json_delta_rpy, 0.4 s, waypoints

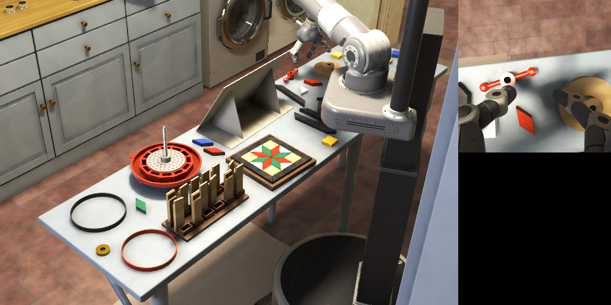R 352 -669 876, 18 -16 -97, -58 -81 2, 54, tips 0 -39 176, 30 125 157, 0 37 178, -30 124 157. Base. Camera -11 1821 2147, 22 -78 -58, -96 -27 1

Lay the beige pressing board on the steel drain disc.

{"arm": {"position": {"x": -107.2, "y": -77.7, "z": -24.3}, "rotation": {"roll": 1.0, "pitch": 1.5, "yaw": -13.9}, "grip": 0.36, "thumb": {"thumb_x": 0.0, "thumb_y": -0.2, "thumb_z": 0.0}, "index": {"index_x": 0.0, "index_y": -0.3, "index_z": 0.5}, "middle": {"middle_x": 0.0, "middle_y": 0.5, "middle_z": -0.8}, "ring": {"ring_x": 0.0, "ring_y": 0.3, "ring_z": -0.2}}}
